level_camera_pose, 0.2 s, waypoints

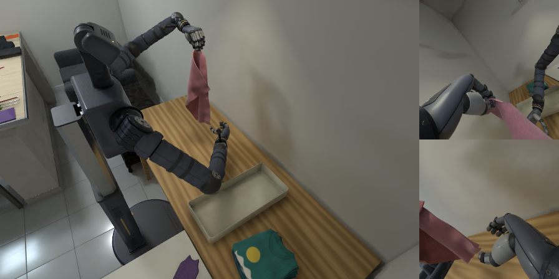R 38 868 1013, -52 19 83, 85 0 53, 52, tips 15 13 125, 21 80 125, 4 80 125, -13 81 122, -28 83 109. L -64 473 1162, 37 79 -49, -48 62 62, 0, tips 15 -41 125, 21 -53 126, 7 -52 125, -12 -47 121, -28 -49 109. Base. Camera 1896, 0 69 72, 100 0 0
R510717503448519583585500553052t500500500i500500500m500500500r500500500l500500500 L484618541537579451452562562000t500500500i500500500m500500500r500500500l500500500 B500500500

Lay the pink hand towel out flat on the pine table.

R506718509444515581582500557052 L484618541538579451452562562000t505460477i498524488m498512494l500499500
